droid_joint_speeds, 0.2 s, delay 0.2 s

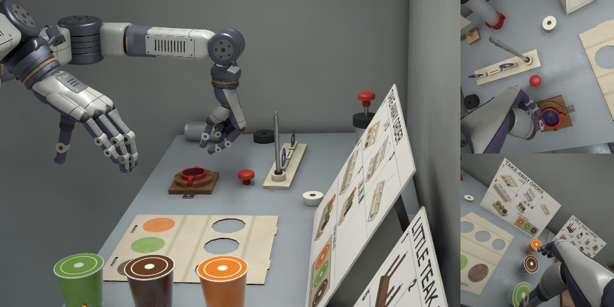R joints 110 12 -87 113 -106 96 -80, 448 59 251, 0 0 -100, 100 0 0, 96, tips 15 -12 123, 21 106 124, 4 106 125, -13 107 122, -28 104 102. L joints 90 74 -95 69 92 -92 21, 454 558 90, -63 -27 -73, -65 -33 68, 0, tips 15 -36 124, 16 -58 125, 7 -44 70, -10 -41 61, -21 -39 55. Torso joints 682. Base. Camera 942 -838 614, -28 89 -35, 96 28 -7

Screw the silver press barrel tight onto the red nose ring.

[0.00, 0.01, 0.00, 0.01, 0.00, 0.00, 0.00, 0.00, 0.000, 0.000, 0.000, 0.000, 0.000, 0.000, 0.000, 0.000, 0.000, 0.000, 0.000, 0.000, 0.000, 0.000, 0.000, 0.00, 0.00, 0.00, 0.01, 0.00, -0.01, 0.02, 1.00, 0.000, 0.000, 0.000, 0.000, 0.000, 0.000, 0.000, 0.000, 0.008, 0.000, -0.002, 0.001, 0.000, -0.002, 0.005, 0.000, 0.000, 0.000, 0.00]
